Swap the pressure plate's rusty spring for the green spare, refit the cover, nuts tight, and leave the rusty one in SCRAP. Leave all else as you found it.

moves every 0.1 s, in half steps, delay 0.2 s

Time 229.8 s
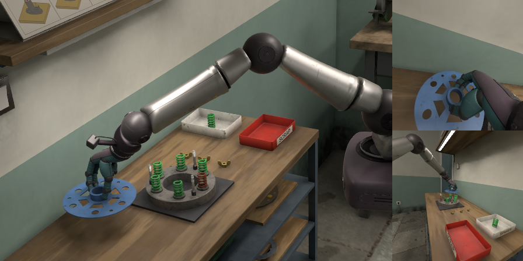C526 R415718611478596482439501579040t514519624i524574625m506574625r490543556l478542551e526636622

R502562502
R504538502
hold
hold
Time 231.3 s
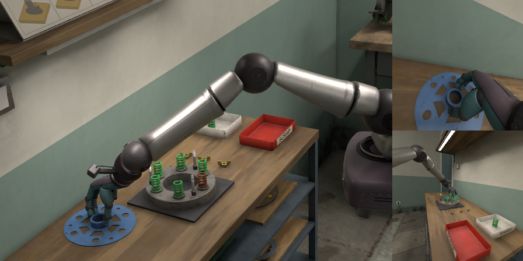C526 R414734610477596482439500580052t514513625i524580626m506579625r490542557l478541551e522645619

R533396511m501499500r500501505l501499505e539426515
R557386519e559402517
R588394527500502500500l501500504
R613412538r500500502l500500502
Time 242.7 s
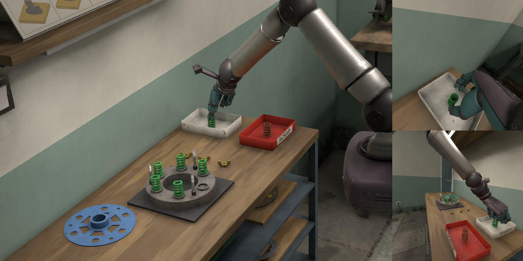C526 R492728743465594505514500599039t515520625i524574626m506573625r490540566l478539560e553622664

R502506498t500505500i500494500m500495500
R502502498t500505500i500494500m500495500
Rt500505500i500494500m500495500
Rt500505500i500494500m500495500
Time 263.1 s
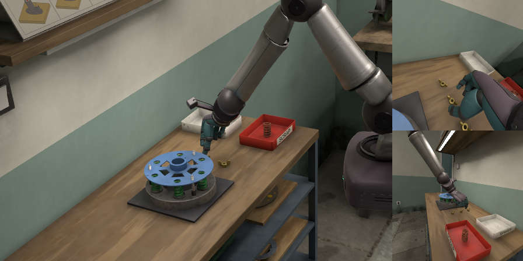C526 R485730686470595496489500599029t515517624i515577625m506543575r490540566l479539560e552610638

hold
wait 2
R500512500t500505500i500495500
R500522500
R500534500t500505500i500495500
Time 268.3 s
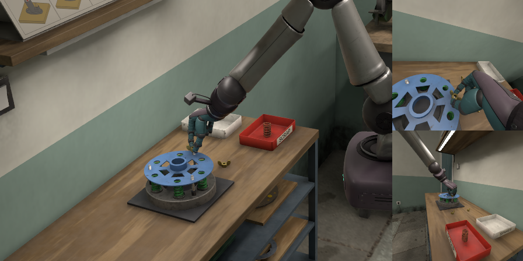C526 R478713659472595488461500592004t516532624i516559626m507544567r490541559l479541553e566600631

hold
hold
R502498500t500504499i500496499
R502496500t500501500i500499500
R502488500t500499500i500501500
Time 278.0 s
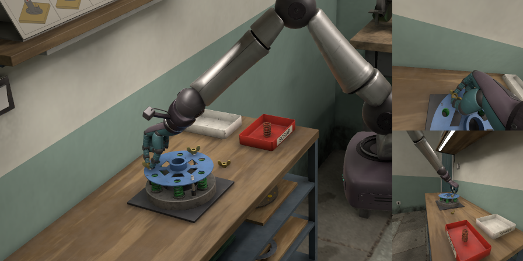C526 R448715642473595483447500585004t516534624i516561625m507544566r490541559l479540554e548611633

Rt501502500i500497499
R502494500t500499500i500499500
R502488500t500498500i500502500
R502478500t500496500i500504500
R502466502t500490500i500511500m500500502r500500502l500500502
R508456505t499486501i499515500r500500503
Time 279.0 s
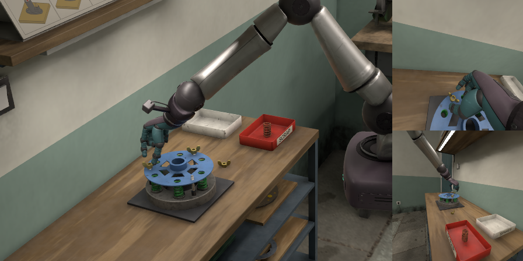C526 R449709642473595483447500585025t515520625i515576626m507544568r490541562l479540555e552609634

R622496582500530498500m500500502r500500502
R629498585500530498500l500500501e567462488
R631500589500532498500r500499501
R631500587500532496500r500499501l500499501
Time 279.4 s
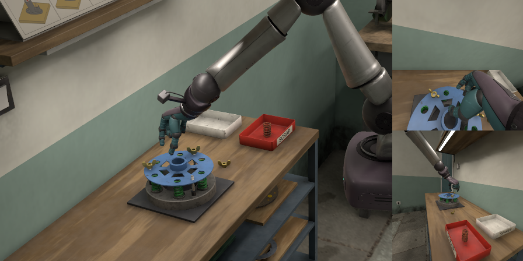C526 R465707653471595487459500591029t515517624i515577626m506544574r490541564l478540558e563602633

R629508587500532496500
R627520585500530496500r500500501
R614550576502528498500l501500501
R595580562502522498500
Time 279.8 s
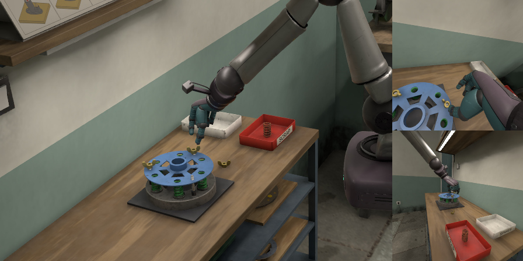C526 R482707665471595491473500596029t515517624i515577626m506544574r490540565l478539559e571598631

R565602542500516498500
R538608523
R519592510
R510570503500502500500
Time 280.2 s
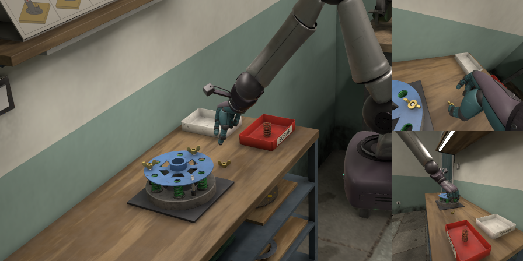C526 R498719676471596496486500599029t515517624i515577626m506544574r490540566l479539560e567600632

R506542500
hold
R502508500
hold
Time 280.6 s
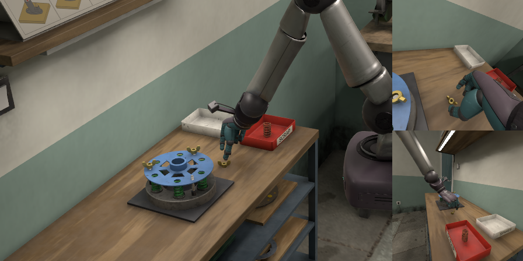C526 R500729677471596496487500599029t515517624i515577626m506544574r490540566l479539560e560604634

hold
hold
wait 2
R502510500t500505501i500494500
R502522500
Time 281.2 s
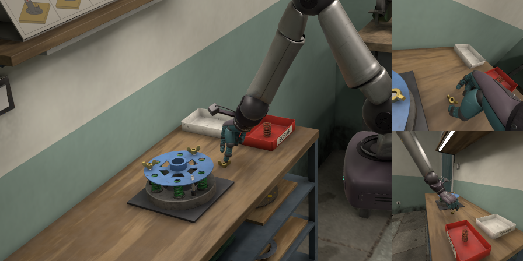C526 R500730677471596496487500599029t515517624i515577626m506544574r490540566l479539560e559604634

R502534500t500505500i500494500
R500538500t500505500i500494500
R502534500t500506500i500494500
R502526500t500505500i500494500
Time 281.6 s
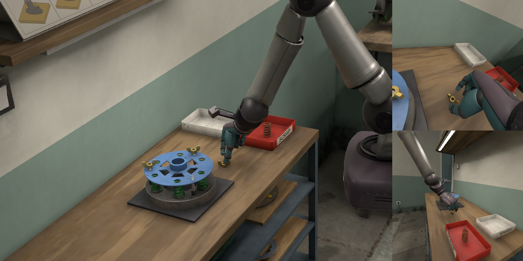C526 R500734676471596496487500599020t515522625i515571626m506544574r490540566l479539560e555607636

Rt500505500i500494500
Rt500506500i500494500
Ri500493500
Rt500506500i501493500
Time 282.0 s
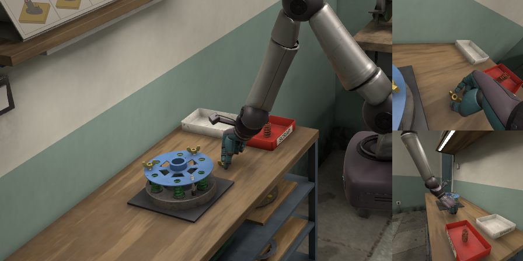C526 R499738676471596496487500599012t515527625i516565626m506544574r490540566l479539560e553609637

Rt500506500i501493500
Rt500505498i501495498
Rt500510496i501491496m500500498r500500498l500500498
Rt501515495i502487494m500500497r500500497
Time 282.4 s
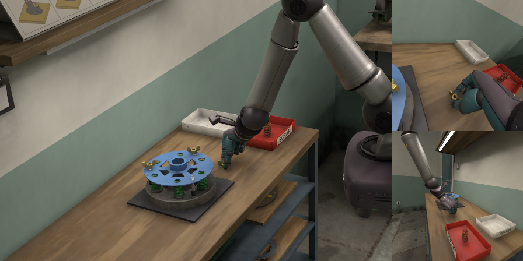C526 R500738676471596496487500599005t515531625i516559627m506544574r490540566l479539560e553609637

Rt500510497i501491497m500500497l501500497
Rt501506498i501494498m500500497r500500497
Rm500500497r500500497l500500498
Rm500500497r500500497l500500498
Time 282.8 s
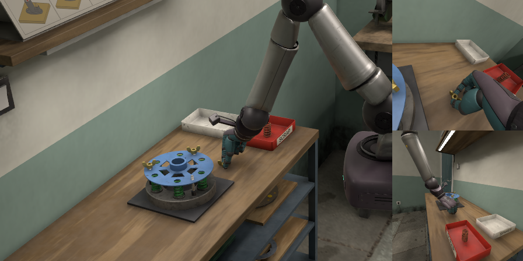C526 R500738676471596496487500599004t515532624i516558625m506544572r490540564l479539557e553609637

R502496500m500500497r500500497l500500498
R502486500
R502468500
R500440498m500500499r500501499l500501499
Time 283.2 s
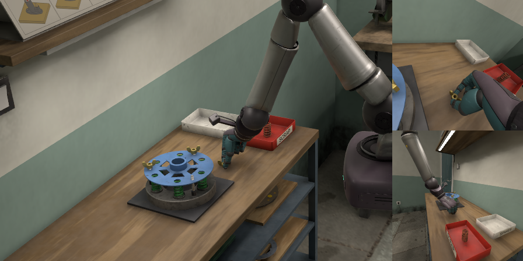C526 R500738676471596496487500599004t516532624i516558625m506544568r490540560l479540555e553609637

R499412494500498500500
R494384481500494500500
R487368467500490500500
R477372440500482500500
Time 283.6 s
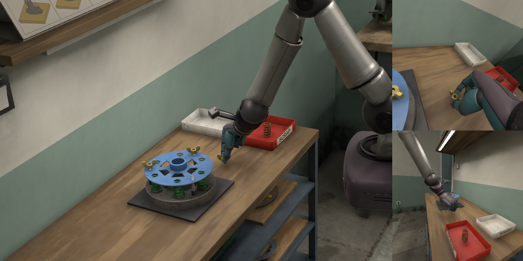C526 R499731676471596496487500599004t516532624i516558625m506544567r490541559l479540553e558605634

R465390415500472500500
R455426388500464500500
R447458369500460500500
R444482359500456500500
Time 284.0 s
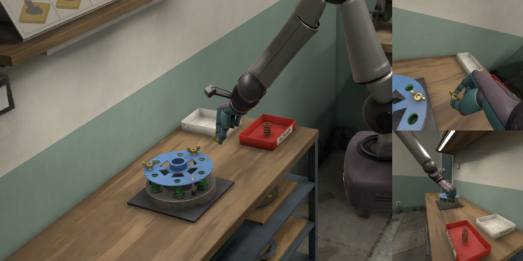C526 R495711667471596494478500597004t516532624i516558625m506544567r490541559l479541553e576596628

R440494354498456500500
R440498354498454500500
R442500357498456500500t500508498m500500499r499501500
R450508375500462500500t500507498
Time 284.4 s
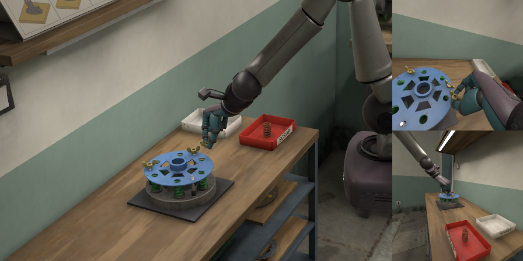C526 R487707649473596489459499591004t516532624i516558625m506544567r490541559l479541553e577596626

R462518401500470500500
R475526438500480502500t500507499
R489526467
hold
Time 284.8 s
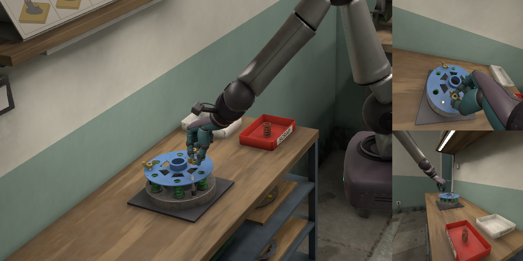C526 R479708629477596483441500581004t515532624i516558625m506544566r490542559l478541553e572597625

hold
R502502500
hold
hold
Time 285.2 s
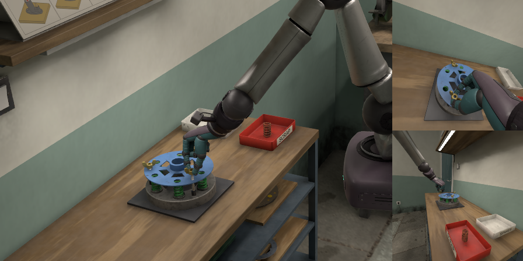C526 R477712624477596482437500578004t515532625i516558625m506544566r490542559l478541553e568599624

hold
R502500502
R504502502
R504504502
R504508502
R504512502
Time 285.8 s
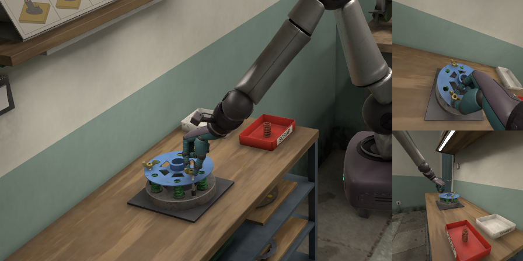C526 R477712624477596482437500578004t515532625i516558625m506544566r490542559l478541553e568599624

R502514502
R502514500
Rt501508497
Rt501507498i501495499
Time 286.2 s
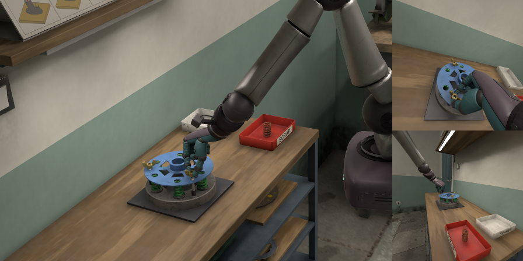C526 R477714624477596482437500578005t515532625i516558625m506544566r490542559l478541553e566599623

R502500502
hold
R502500502
hold
Rt501506499
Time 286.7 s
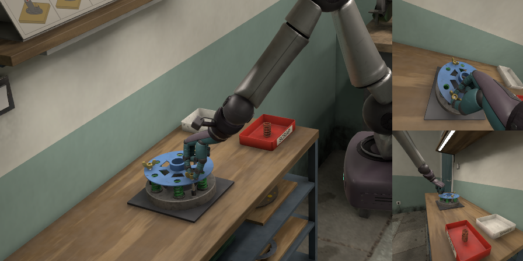C526 R477715624477596482437500578005t515531625i516558626m506544566r490542559l478541553e566600623

R502498502t500502500i500499500
R502496502t500499500i500501500
R502488502t500497500i500503500
R502480500t500495500i499505500
R502466500t500494499i499509499m500500502r500499503l500499502
R504458500500498500500t500497500i499507500r500498503l501498503
R504462504506490502500t500500499m500498505r500498504l501498503
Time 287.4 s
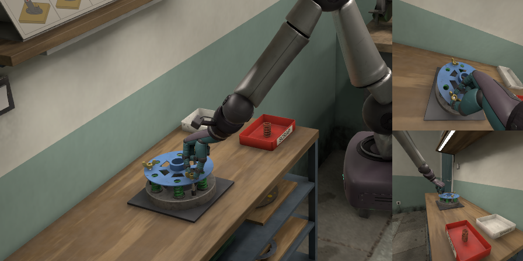C526 R477713625477596482437500578011t515527625i516562626m506544566r490542559l478541553e567599624

R503474506510482505500t500502500r500499503l501499503
R505486508515472509500m500499504
R505492508519466512500r500500502
R507492509521462512500m500500502r500500502l500500501
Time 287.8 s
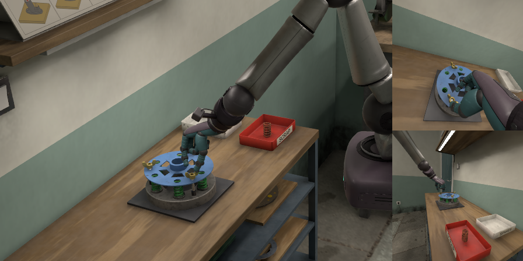C526 R477708625477596483435498576014t515526624i515568626m506542570r490540563l479538557e571598624

R507494509521460512500m500501502
R509494509521460512500r500501501l500501501
R509496511521460512500
R509494509521460512500
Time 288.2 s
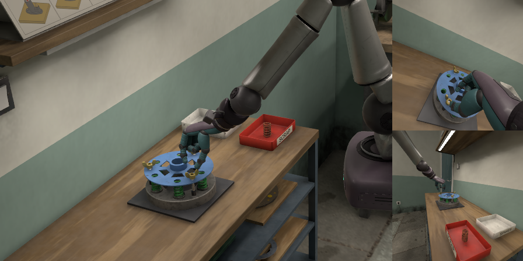C526 R477707626474596489422486562014t515526624i515568626m506542573r490540565l479538559e573597623

R507494509521460512500
R507494509521460512500
R507494509521462512500
R507496507517466511500
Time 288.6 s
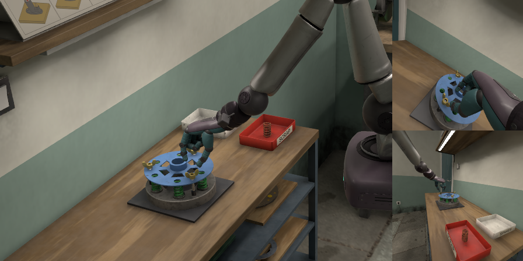C526 R478707628470595494413476542014t515527624i515568626m506543574r490541566l479539559e574596627

R506496504513472509500
hold
R502496502506490504500
hold
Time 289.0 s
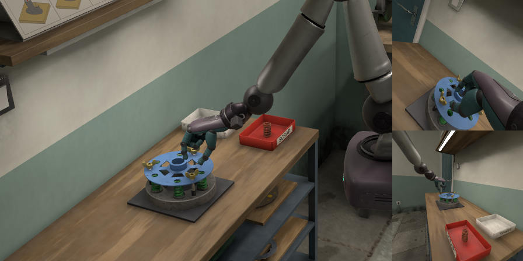C526 R479706629466594497408467523014t515527624i515568626m506543574r490541566l479539559e575597633

hold
R504500500500500500500
R504500500
hold
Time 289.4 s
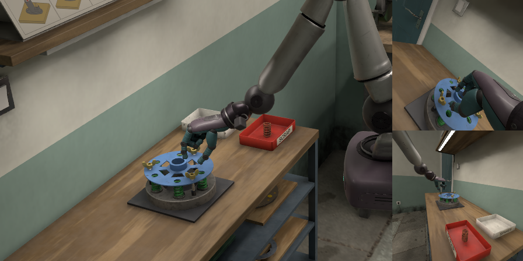C526 R479706629464593498408465518014t515527624i515568626m506543574r490541566l479539559e575597634

Rt515506500i500511501m500500506r500499501
Rt538523492i500534497m498510531r500498515l501498505
Rt549542477i504557485m496553551r497523547l497507529
Rt535556462i510560473m497597529r493575548l488541544
Rt503558455i508535480m500594498r493604512l477575524
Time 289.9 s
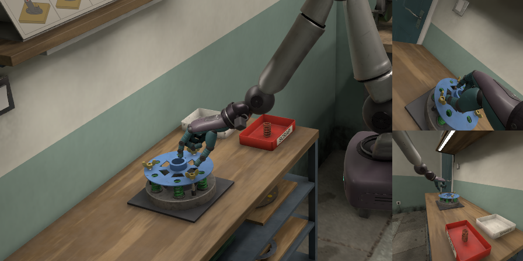C526 R479706629465594498408466518014t543539622i515591626m505546595r490538576l479538563e575597634

Rt487539470i507515488l484571499
Rt489516488i503505494m502517488r500526487l494535489
Rt499499502i499493506m500499500r500502498l500511493
Rt498486510i492463523m499463517r501479512l500495503
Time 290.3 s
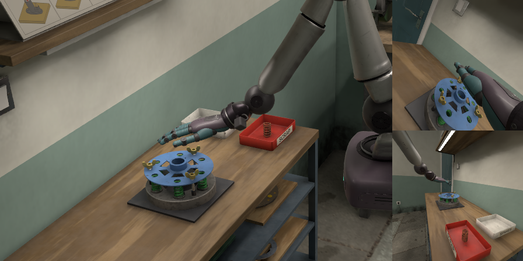C526 R479706629465594498408466518026t560602574i525639602m504647608r483640603l459612594e575597634

Rt490473513i491430527m500414505r503431510l506466512
Rt477461508i495421513m502407469r506408477l515431494
Rt468456496m503438453r506429453l516434466
Ri502474496m502480465r503472454l505462458
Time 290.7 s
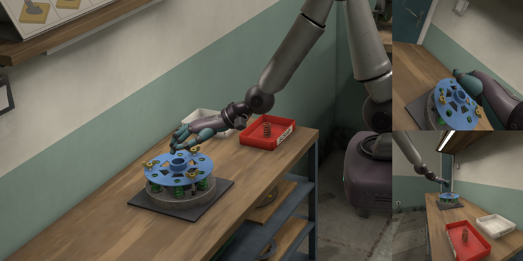C526 R479706629465594498408466518000t551584587i516589628m504582622r485589619l464592603e575597634

Rt486484494i501493499m501497489l505491473
Rm500499494r500500492
R502502502t498498499m500500496l501500497
R502518502t498498499i500498499
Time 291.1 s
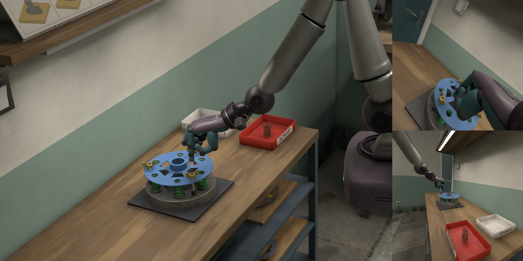C526 R479706629465594498408466518000t523546581i517550625m506544578r490540567l477538561e575597634

R502536502m500500499
R502546500
R504546498t499500500
R521532486
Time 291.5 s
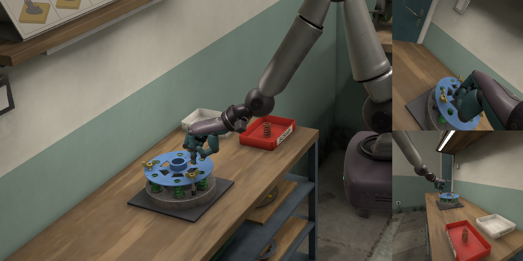C526 R479709629465594498408466518000t522544580i518546624m506544575r490540566l477538560e573598635

R535518469
R526506450
R503502440
R470502447
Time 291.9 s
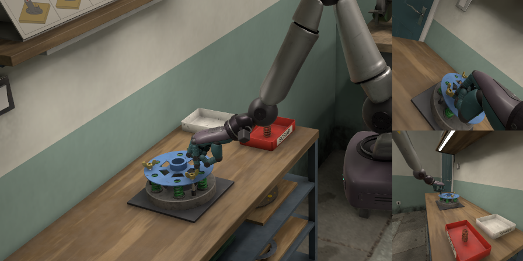C526 R481714627465593498408466518000t521544580i518546624m506544574r490540566l477538560e569600637

R447500467i500502501
R440498501
R449498534i499503501
R481498557i499505502
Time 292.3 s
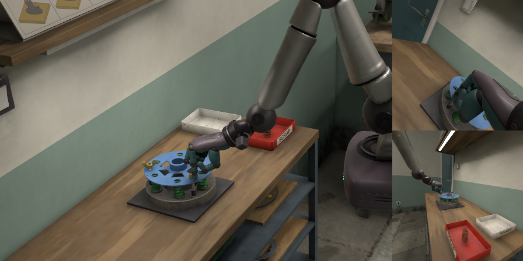C526 R477715620465594498408466518000t521544580i518545623m506544574r490540566l477538560e566600633

R513498565i499506502
R546500548i499506502
R564500523
R561500485
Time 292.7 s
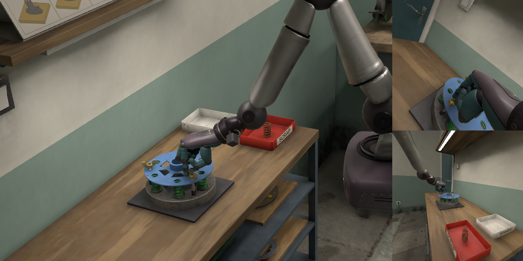C526 R474715626465594498408466518000t521544580i517548625m506544574r490540566l477538560e564602636

R544500455
R509500441i500498500
R475500442i501495499
R447498459
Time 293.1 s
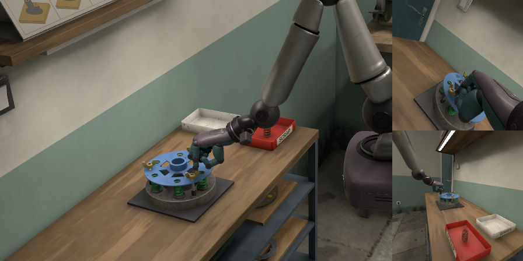C526 R482715625465594498408466519000t521544580i516553626m506544574r490540566l477538560e568600635

R434500493i500498499
R449498532
R475498558i499503501
R513498563i499506502
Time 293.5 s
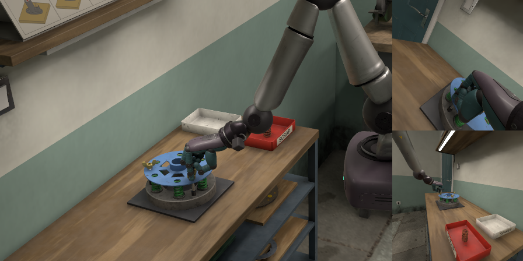C526 R475715620465594498408466518000t521544580i518543623m506544574r490540566l477538560e564601633

R544500552i499506502
R564500523
R565500489i499505502
R544500457i500497500
